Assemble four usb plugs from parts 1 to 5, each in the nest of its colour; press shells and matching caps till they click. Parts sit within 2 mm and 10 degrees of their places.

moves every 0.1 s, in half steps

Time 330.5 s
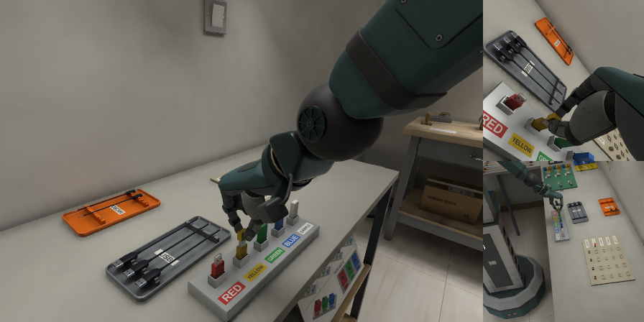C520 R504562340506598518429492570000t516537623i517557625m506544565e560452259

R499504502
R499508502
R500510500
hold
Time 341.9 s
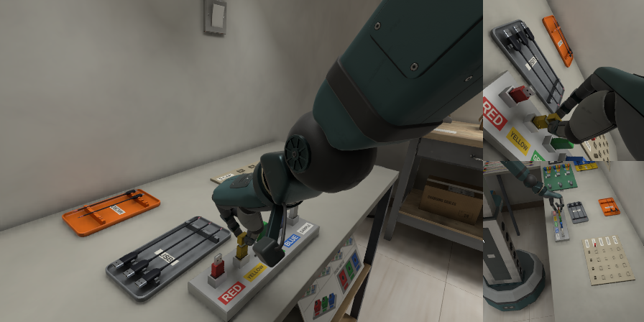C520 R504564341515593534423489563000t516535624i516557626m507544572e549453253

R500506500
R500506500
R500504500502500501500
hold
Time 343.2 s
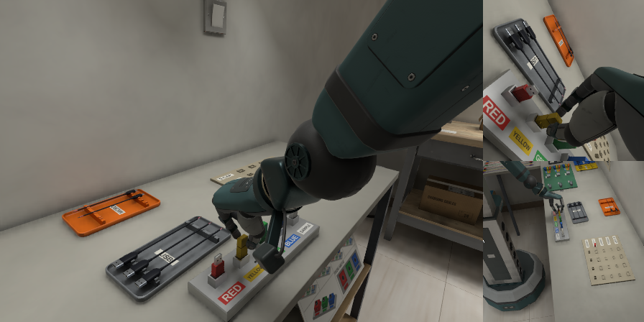C520 R504565341514593535423488563006t515532625i515561626m507544573e549454254

hold
R500496500
R500490500
R500484500
R499482497
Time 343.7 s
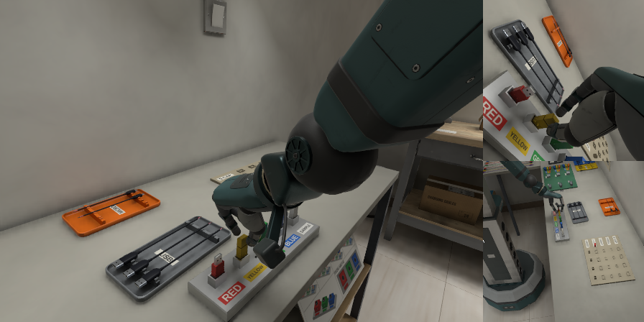C520 R504563341514593535423488563006t515532625i515562626m507544574e549453253

R497486497
R499492497
hold
hold
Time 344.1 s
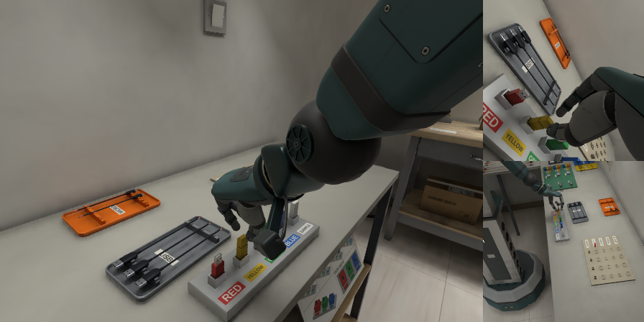C520 R504561340514593535423488563006t515532625i515562626m507544574e550452251

Rt500503500i501496500
Rt500506500i501493500
Ri501493500
Rt500505500i501492499
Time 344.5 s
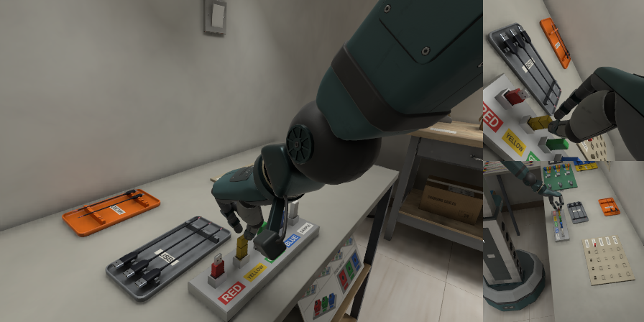C520 R504561340514593535423488563000t516537625i516555626m507544574e550452251

Rt500505500
Rt499505500
Rt500502499
R500504500t500507497i501492497m500500499
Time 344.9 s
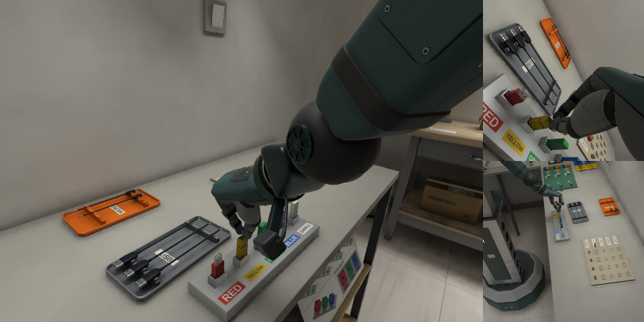C520 R504561340514593535423488563000t515540625i517552626m507544574e550452251

R500510500t500505498i501494498m500500497
R501516498t500504499
R501520498m500500497
R501524498t502511496i502488496m500500497
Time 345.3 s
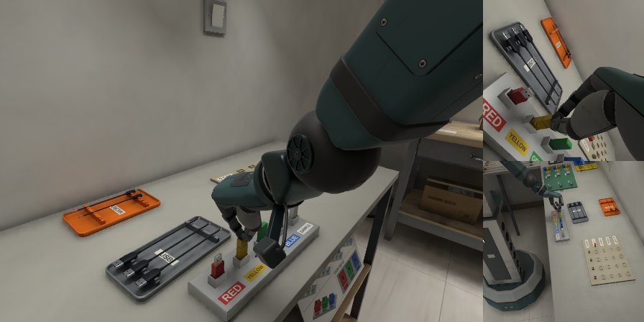C520 R504563340514592535423487563000t514540624i517551625m507544571e549453252

R501530498t502509497i502490497m500500497
R501530498t501506498i501492497
Rm500499500
R501522498m500500501
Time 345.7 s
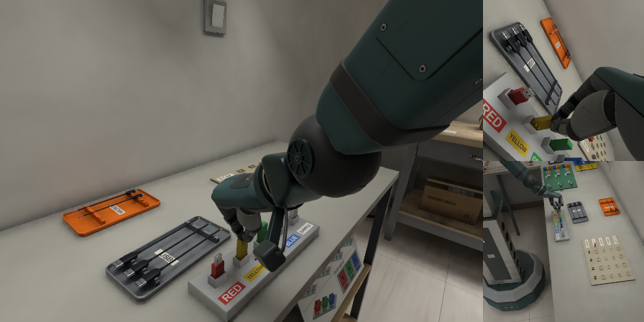C520 R504563340513592536423486563000t514539624i517549625m507544568e549453253

R501512498
R500502500t502508498
R500490500t502510498i501494498
R500488500i501494498
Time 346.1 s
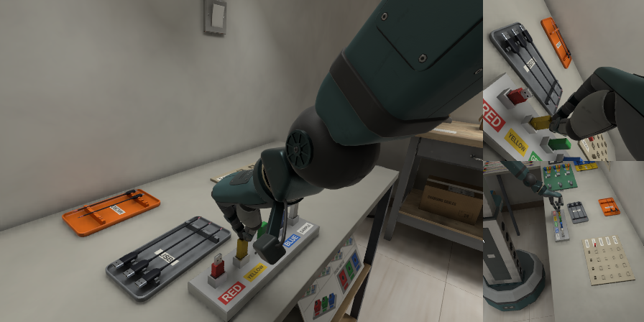C520 R504562340514593535423488563000t514538625i517548624m507544569e550453252

R500492500t501506499i500501500m500500501
Rt501504499i500502500m500500503
Rm500500504
hold
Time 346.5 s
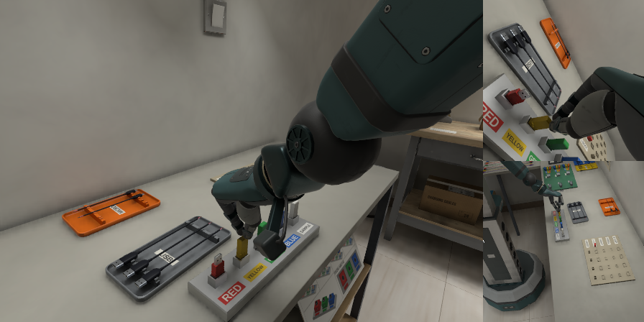C520 R504561340514593535423488563000t515539625i517550625m507544573e550453251

Rm500500502
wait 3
Rm500500501
hold
Ri500501500
hold
Rt501503499
R500496500i500502500
R499482502497502501500t500499499i499505501
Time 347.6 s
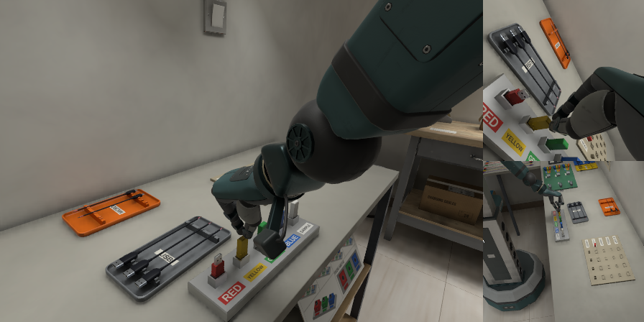C520 R504560340514593534423488563000t515539625i517550625m507544574e550452251

R495472509495504503500t500494499i498511501
R486476531490510505500t500491499i497517501
R475486559486518510500i498513500
R469496578481522513500
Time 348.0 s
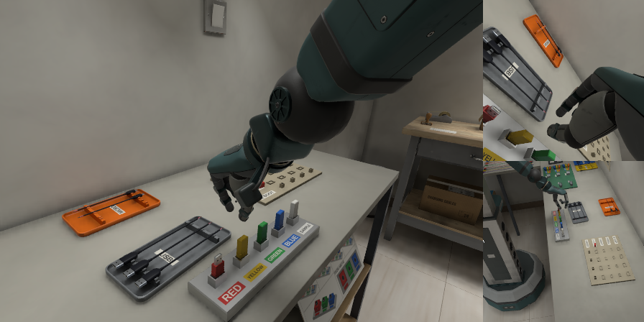C520 R500556349512596525431490571008t515530624i515563626m507544574e549453253

R465498585481524513500i500502499
R464498587481524513500
R465500585483524514500
R465500583484524512500
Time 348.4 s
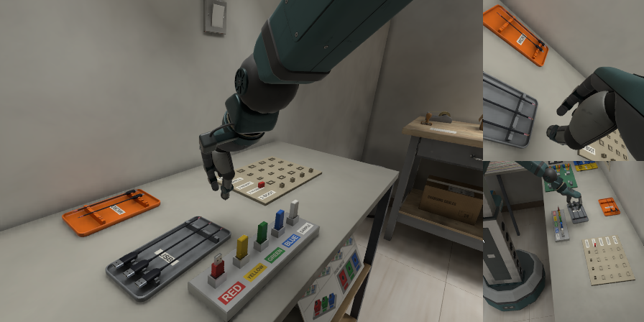C520 R492556367506599509446496584009t515529624i515564625m507544575e543462268

R469500578486522512500
R473500565489518509500
R481500548491514508500
R490498526
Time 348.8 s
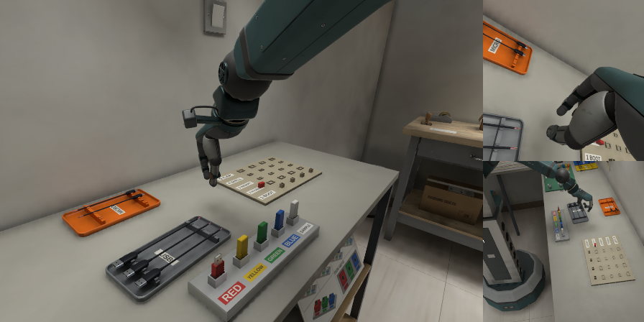C520 R486556379500600500457501590009t515529624i515564625m507544575e538472279

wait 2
R501500498500500500500
R500500500
hold
B499500500
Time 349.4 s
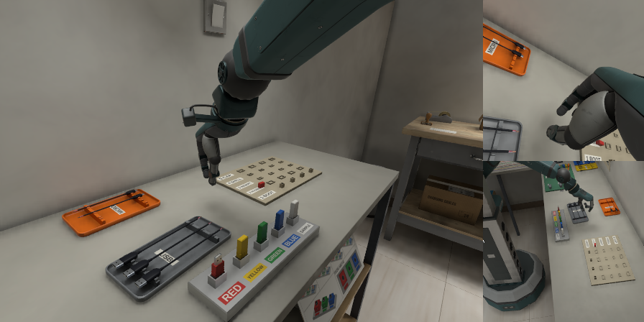C520 R486556379500600500457500590009t515529624i515564625m507544575e538473280

Rt500501500 B492500502
B480500504
B467500503
B456501500
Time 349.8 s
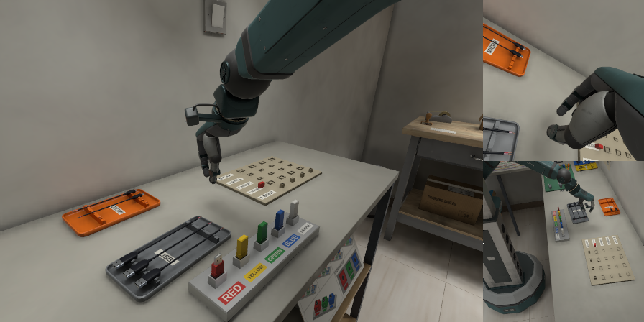C520 R488556382500600500454500589009t515530624i515564625m507544575e542473285

B447501502
B440501506
B437501509
B437501510
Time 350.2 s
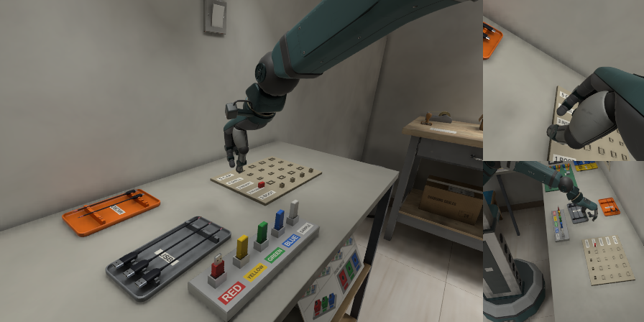C520 R500556396500600500453500588009t515530624i515564625m507544575e558473302

B440501511
B445501511
B453501510
B464501509
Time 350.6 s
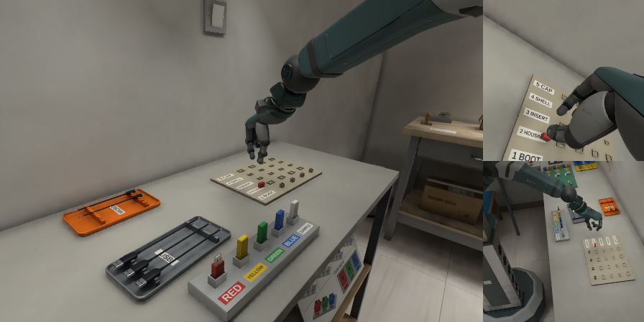C520 R513556414500600500450500586009t515530624i515564625m507544575e572473319

B477501507
B490501504
hold
hold
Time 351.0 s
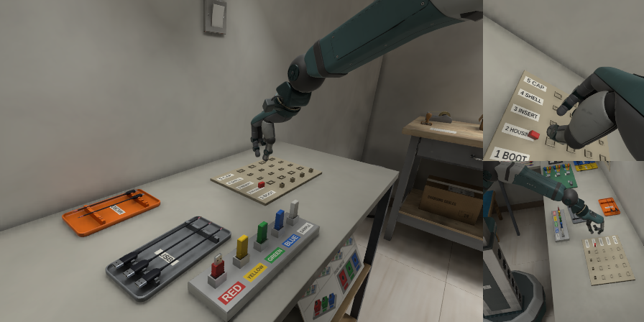C520 R516556417500600500449500586009t515530624i515564625m507544575e576473323

R502524501 B500500500
R508550502
R508562502500502500500
R506560502
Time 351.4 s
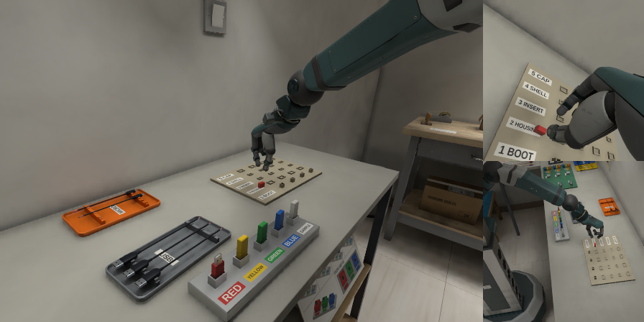C520 R517563417501600500449501586009t515530624i515564625m507544575e575475325

R504552501
R502544501
R500532500
R500522500
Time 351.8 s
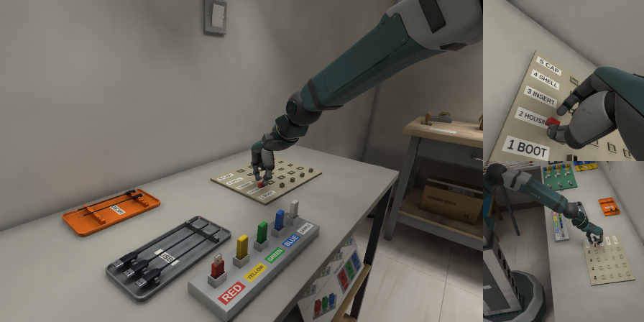C520 R517574418500600500450501586009t515530624i515564625m507544575e574479328

R500510500
hold
hold
R500500500t500504500i500495500
hold
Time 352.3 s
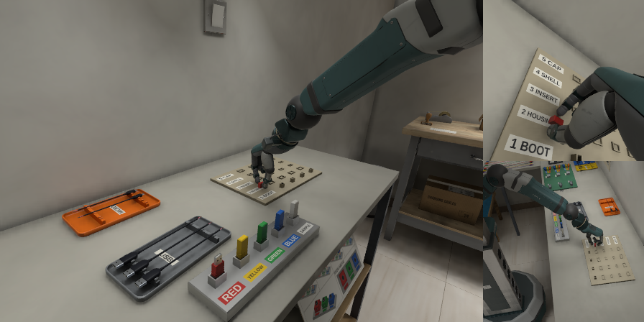C520 R517576418500600500450500586007t515531624i515563626m507544575e574480328

Ri500495500
Rt500503501i500497500
Rt500501500i500497499m500500499
Rt501505499i501492498m500500497
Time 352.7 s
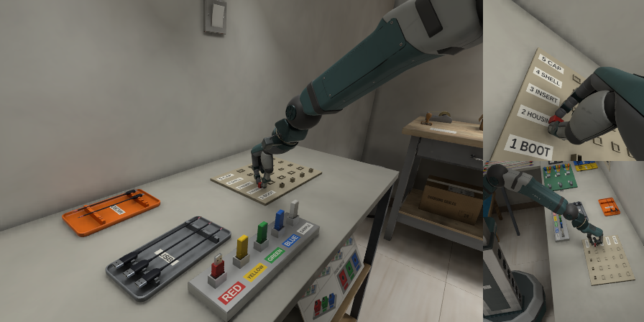C520 R517576418500600500450500586001t515535625i516558626m507544574e574480328

Rt500502499i500497499m499500500
Rt501506499i501495499m500500499
Rt501507498i501495498m500500497
hold
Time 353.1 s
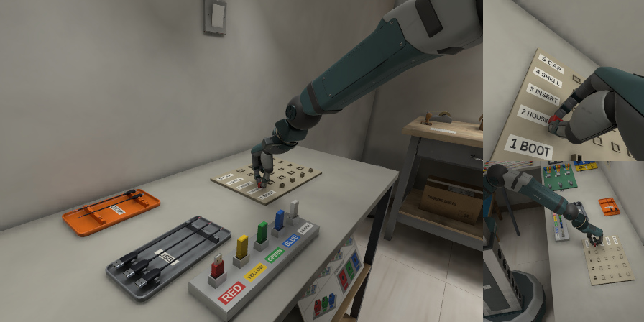C520 R517576418500600500450500586000t515536624i516556625m506544573e573480328

Rt500506498i501494498m500500497
Rm500500497
R500498500m500500497
R500494500
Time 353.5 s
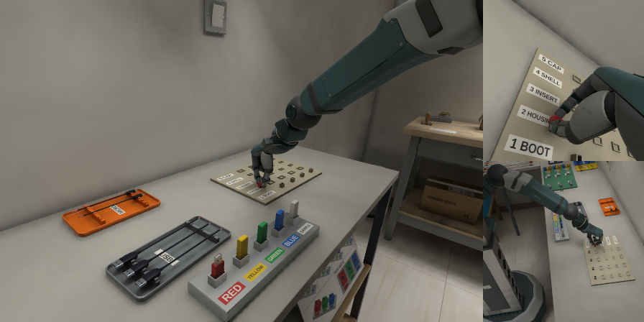C520 R517576418500600500450500586000t515536624i516556625m506544568e574480328

R500486500m500500497
R500468500
R501448496
R501432484502498501500
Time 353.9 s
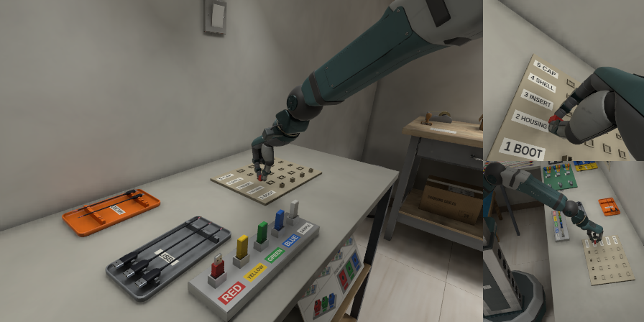C520 R517569418500600500450500586000t515536624i516556625m507544565e575477326

R498424466
R496440440500494500500
R497464417500492500500
R497484405500490500500
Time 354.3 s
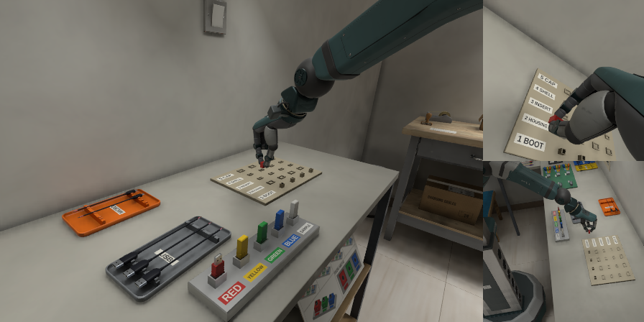C520 R517557406500600501446499584000t515536624i516556625m507544565e578466316

R494494400500490500500
R495500398500488500500
R495502398500488500500
R493502397500488500500
